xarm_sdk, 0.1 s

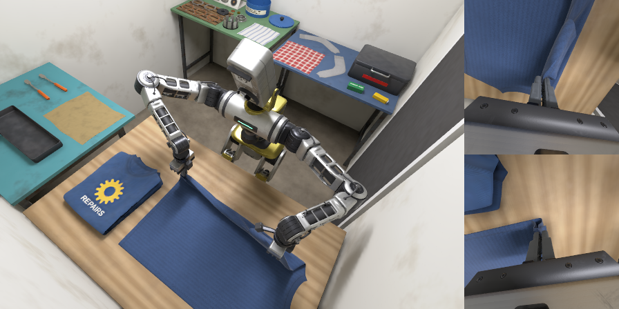R 359 -152 850, 0 0 -100, -100 -1 0, 4. L 447 359 931, 0 0 -100, -100 -1 0, 4. Base. Camera 792 313 1841, -53 -28 -80, -56 83 8
right.set_servo_cartesian([358.8, -151.6, 850.0, 179.8, 0.1, -89.6])
right.set_gripper_position(31)
left.set_servo_cartesian([447.1, 359.0, 931.4, -180.0, -0.1, -89.6])
left.set_gripper_position(33)
base.move(0.0, 0.0, 0.0)

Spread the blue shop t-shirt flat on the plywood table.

right.set_servo_cartesian([362.4, -151.5, 849.0, 177.8, -0.1, -89.6])
right.set_gripper_position(0)
left.set_servo_cartesian([452.7, 358.8, 925.4, -181.1, 0.0, -89.6])
left.set_gripper_position(46)
base.move(-0.1, 0.0, 0.0)
